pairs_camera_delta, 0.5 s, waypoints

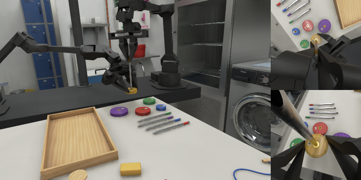R -16 -3 756, 54 80 -26, -67 22 -70, 47. L -23 -120 725, 5 97 25, -95 -3 30, 7. Camera 294, -5 -96 -29

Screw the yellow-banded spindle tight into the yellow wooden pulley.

R: rotation rx=-0.1 ry=-0.1 rz=+0.1 grip=-5 | L: position x=+1 y=+0 z=+0 rotation rx=-3.0 ry=-55.5 rz=-14.7 grip=+13
